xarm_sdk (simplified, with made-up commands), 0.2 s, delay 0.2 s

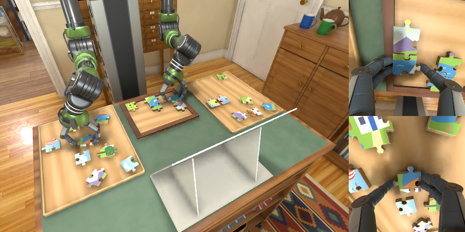R 490 -337 23, 0 0 -100, 18 98 0, 57, tips 0 -37 146, 12 37 147, -12 37 147. L 424 69 33, 2 1 -100, 0 -100 -1, 56, tips 0 37 145, 12 -36 147, -12 -36 147. Base. Camera 1061 -284 585, -64 36 -68, 48 88 2
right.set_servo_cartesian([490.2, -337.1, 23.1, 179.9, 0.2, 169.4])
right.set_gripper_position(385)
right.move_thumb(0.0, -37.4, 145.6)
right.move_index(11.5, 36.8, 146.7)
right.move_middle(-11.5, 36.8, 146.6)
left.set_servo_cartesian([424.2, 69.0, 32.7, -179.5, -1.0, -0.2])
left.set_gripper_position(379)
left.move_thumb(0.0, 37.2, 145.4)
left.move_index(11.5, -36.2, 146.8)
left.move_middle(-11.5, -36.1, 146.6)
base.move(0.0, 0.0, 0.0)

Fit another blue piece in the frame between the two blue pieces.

right.set_gripper_position(278)
right.move_thumb(0.0, -31.1, 144.7)
right.move_index(11.5, 33.8, 146.7)
right.move_middle(-11.5, 33.7, 146.6)
left.set_servo_cartesian([424.0, 69.1, 32.4, -179.5, -1.0, -0.2])
left.set_gripper_position(436)
left.move_thumb(0.0, 40.8, 145.4)
left.move_index(11.5, -40.5, 146.8)
left.move_middle(-11.5, -40.6, 146.6)
